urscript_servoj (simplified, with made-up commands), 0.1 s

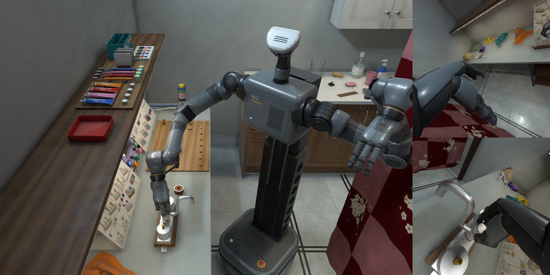R joints 35 44 -42 93 66 -56 -17, 613 -140 124, -1 0 -100, 58 82 -1, 24, tips 15 27 123, 25 66 124, 6 68 125, -13 40 61. L joints -24 67 89 135 107 -114 23, 266 441 545, 0 0 -100, -100 0 0, 96, tips 17 13 122, 29 -106 123, 6 -107 125, -18 -107 121. Torso joints 776. Base. Camera 1124 593 1158, -58 -56 -60, -69 72 0
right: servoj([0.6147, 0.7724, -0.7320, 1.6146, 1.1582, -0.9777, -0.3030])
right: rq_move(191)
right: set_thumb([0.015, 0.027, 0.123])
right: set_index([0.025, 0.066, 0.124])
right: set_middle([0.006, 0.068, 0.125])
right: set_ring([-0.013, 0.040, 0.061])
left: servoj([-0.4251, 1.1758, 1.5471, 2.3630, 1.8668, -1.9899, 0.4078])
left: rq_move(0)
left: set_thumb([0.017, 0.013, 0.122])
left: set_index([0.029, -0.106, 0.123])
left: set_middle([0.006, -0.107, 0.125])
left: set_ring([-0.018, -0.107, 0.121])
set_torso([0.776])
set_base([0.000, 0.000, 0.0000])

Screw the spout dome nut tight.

right: servoj([0.5010, 0.7262, -0.7287, 1.7322, 0.6711, -0.9848, 0.3408])
right: rq_move(230)
right: set_thumb([0.019, 0.044, 0.119])
right: set_index([0.024, 0.059, 0.122])
right: set_middle([0.006, 0.059, 0.122])
right: set_ring([-0.013, 0.040, 0.059])
left: servoj([-0.4247, 1.1730, 1.5491, 2.3635, 1.8666, -1.9914, 0.4054])
